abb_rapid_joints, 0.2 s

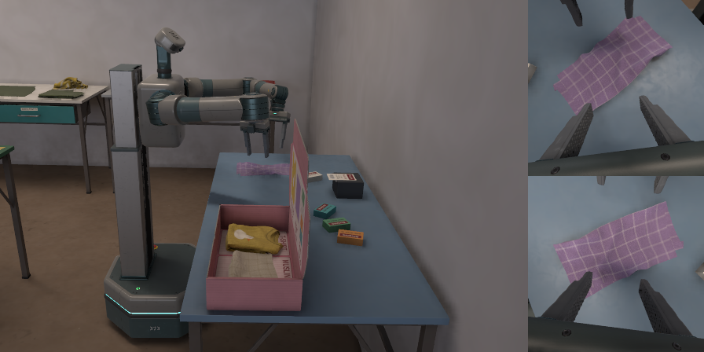R joints 100 32 -98 129 -94 75 36, 479 -65 102, 13 15 -98, 88 -47 4, 78. L joints 87 37 -85 106 -78 79 -50, 557 84 101, -12 -33 -94, -89 46 -5, 78. Torso joints 621. Base. Camera 405 -2135 752, 5 94 -34, 100 -4 3
T_ROB_R: MoveAbsJ [99.8,32.0,-97.7,129.2,-93.9,75.3,35.8], vmax, fine, tool0;
T_ROB_R: g_MoveTo 78.4;
T_ROB_L: MoveAbsJ [87.3,36.8,-84.6,106.0,-77.8,78.8,-49.9], vmax, fine, tool0;
T_ROB_L: g_MoveTo 78.3;
Set_torso [621.3];
Set_base [0.0,0.0,0.0];

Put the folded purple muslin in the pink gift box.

T_ROB_R: MoveAbsJ [98.7,34.1,-98.1,125.4,-91.9,71.3,19.3], vmax, fine, tool0;
T_ROB_R: g_MoveTo 81.4;
T_ROB_L: MoveAbsJ [86.2,39.2,-85.0,110.6,-78.7,73.2,-37.9], vmax, fine, tool0;
T_ROB_L: g_MoveTo 81.3;
Set_torso [619.2];
Set_base [0.1,-0.2,0.0];
